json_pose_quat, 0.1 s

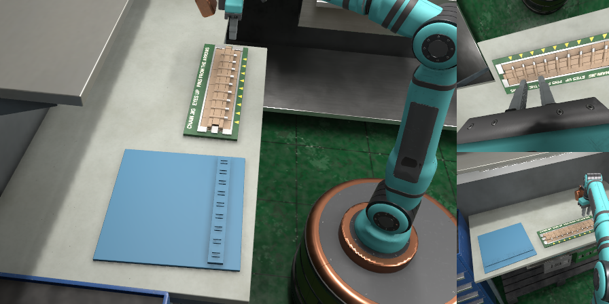R 568 -357 154, -1 0 -100, 15 99 0, 23. Camera 684 813 896, -7 -68 -73, -100 6 5
{"arm": {"position": [0.568, -0.357, 0.154], "rotation": [0.006, -0.074, -0.997, 0.001], "gripper": 0.023}}

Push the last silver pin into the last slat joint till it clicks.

{"arm": {"position": [0.571, -0.352, 0.160], "rotation": [0.005, -0.074, -0.997, -0.001]}}
